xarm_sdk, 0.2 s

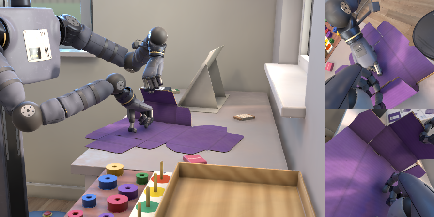R 487 110 0, 18 -2 -98, 19 98 2, 31, tips 15 15 107, 16 79 108, 6 43 74, -10 40 66, -21 39 60. L 474 241 123, 9 30 -95, -2 95 30, 0, tips 17 -42 105, 19 -56 108, 6 -45 63, -10 -43 57, -22 -42 51. Base. Camera 1200 -1144 436, -43 87 -24, 89 45 0
right.set_servo_cartesian([486.8, 109.8, 0.4, 178.9, 10.5, 169.0])
right.set_gripper_position(277)
right.move_thumb(14.7, 15.2, 107.3)
right.move_index(15.6, 79.4, 108.2)
right.move_middle(6.2, 43.5, 74.3)
right.move_ring(-9.9, 40.1, 66.1)
right.move_little(-20.8, 39.2, 59.6)
left.set_servo_cartesian([474.2, 240.5, 122.7, 162.4, 5.3, 179.6])
left.set_gripper_position(0)
left.move_thumb(17.5, -41.9, 105.2)
left.move_index(19.1, -56.0, 107.7)
left.move_middle(6.4, -45.2, 63.3)
left.move_ring(-10.1, -43.1, 56.7)
left.move_little(-21.7, -41.9, 51.4)
base.move(0.0, 0.0, 0.0)

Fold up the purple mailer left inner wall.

right.set_servo_cartesian([487.0, 108.0, -17.9, 180.1, 10.0, 169.3])
right.set_gripper_position(309)
right.move_thumb(14.7, 13.4, 109.9)
right.move_index(15.6, 84.5, 111.2)
right.move_middle(6.2, 43.5, 74.6)
right.move_ring(-10.0, 40.2, 66.0)
right.move_little(-21.2, 39.2, 59.9)
left.set_servo_cartesian([477.2, 224.0, 120.8, 159.8, 4.9, 179.9])
left.set_gripper_position(5)
left.move_thumb(21.2, -60.8, 91.4)
left.move_index(22.6, -38.0, 93.7)
left.move_middle(6.4, -45.3, 63.4)
left.move_ring(-10.2, -42.8, 56.8)
left.move_little(-21.3, -41.9, 51.4)
